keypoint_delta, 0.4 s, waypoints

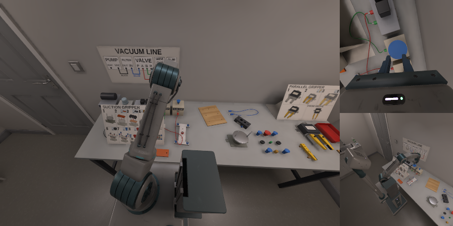R -35 579 703, -16 98 10, 26 -5 96, 31. Base. Head -87 48. Camera 789, 0 75 66, 100 0 0

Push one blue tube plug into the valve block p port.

R636497516512496468472502471 B498500500 E500500
